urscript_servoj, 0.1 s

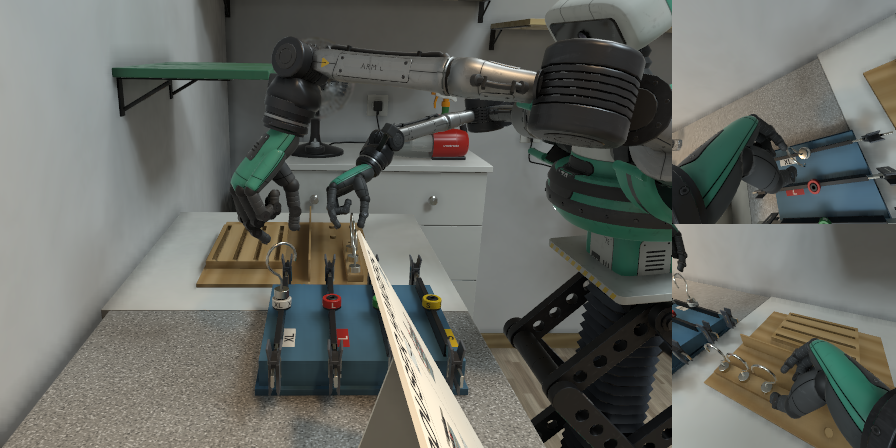R joints 75 80 -80 119 89 -34 40, 474 -188 74, -7 57 -82, 99 12 0, 20, tips 15 22 124, 15 71 125, 7 44 74, -10 40 66, -21 39 60. L joints 117 34 -106 71 94 -82 52, 598 192 182, -33 -9 -94, -90 -27 35, 15, tips 15 -26 124, 15 -68 125, 7 -44 75, -10 -40 66, -22 -39 60. Torso joints 274. Base. Camera 553 926 421, -4 -95 -30, -100 4 2
servoj([1.3107, 1.3977, -1.4006, 2.0682, 1.5614, -0.5888, 0.6934]) # right
rq_move(202) # right
set_thumb([0.015, 0.022, 0.124]) # right
set_index([0.015, 0.071, 0.125]) # right
set_middle([0.007, 0.044, 0.074]) # right
set_ring([-0.010, 0.040, 0.066]) # right
set_little([-0.021, 0.039, 0.060]) # right
servoj([2.0341, 0.5950, -1.8449, 1.2435, 1.6448, -1.4362, 0.9084]) # left
rq_move(214) # left
set_thumb([0.015, -0.026, 0.124]) # left
set_index([0.015, -0.068, 0.125]) # left
set_middle([0.007, -0.044, 0.075]) # left
set_ring([-0.010, -0.040, 0.066]) # left
set_little([-0.022, -0.039, 0.060]) # left
set_torso([0.274])
set_base([0.000, 0.000, 0.0000])

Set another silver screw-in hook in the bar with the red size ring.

servoj([1.3123, 1.3976, -1.3994, 2.0683, 1.5620, -0.5907, 0.6939]) # right
rq_move(203) # right
set_thumb([0.015, 0.023, 0.124]) # right
set_ring([-0.010, 0.041, 0.066]) # right
servoj([2.0660, 0.5390, -1.9018, 1.2260, 1.6288, -1.5621, 1.4740]) # left
rq_move(213) # left
set_thumb([0.015, -0.025, 0.124]) # left
set_little([-0.021, -0.039, 0.060]) # left
set_base([0.000, 0.000, 0.0002])
